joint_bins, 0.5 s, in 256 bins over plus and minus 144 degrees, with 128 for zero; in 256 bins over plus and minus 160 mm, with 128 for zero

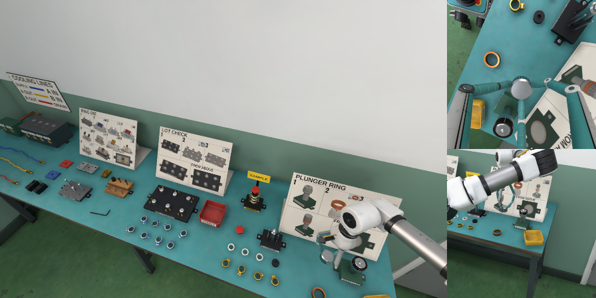R joints -33 116 29 100 -72 76 -142, 494 -385 125, -1 -1 -100, 96 -26 0, 41, tips 0 -28 199, 24 14 199, -22 13 199. Torso joints 283. Base. Camera 140 -5 1012, 72 5 -69, 6 -100 -1

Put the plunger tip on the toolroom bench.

120 129 127 128 125 119 129 38 128 128 128 128 127 128 128 128 128 128 128 128 128
